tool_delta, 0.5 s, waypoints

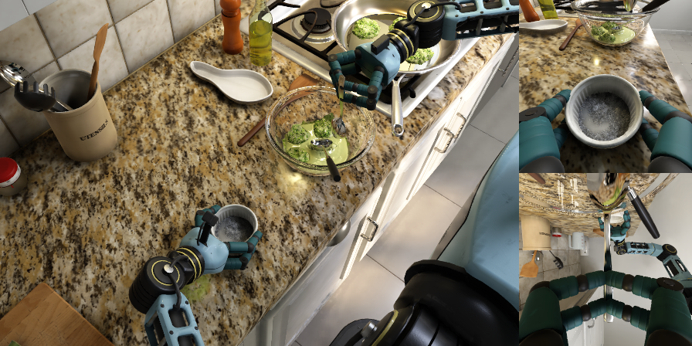R 136 615 598, -77 25 -58, 60 0 -80, 0, tips 19 -5 108, 19 5 108, -19 6 107, -19 -5 108. L -50 796 420, 48 53 70, 82 1 -57, 81, tips 18 47 130, 19 -50 132, -19 -48 131, -19 45 131. Camera 825, 0 82 57, 100 0 0

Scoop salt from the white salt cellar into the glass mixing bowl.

R500500500t500508494i500489491m500491493r500509492 L500500500500500500485t500480500i501531498m501529497r501472497
